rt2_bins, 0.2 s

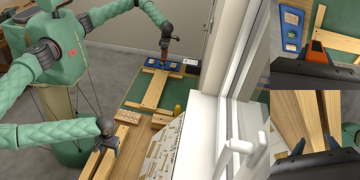R 581 -496 80, 0 0 -100, -100 0 0, 69. L 667 346 187, -1 0 -100, 2 -100 0, 42. Base. Camera 904 -1049 1009, -24 73 -64, 95 32 0

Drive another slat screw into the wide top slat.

0 128 128 128 128 128 128 95 127 128 127 128 128 128 181 128 128 128
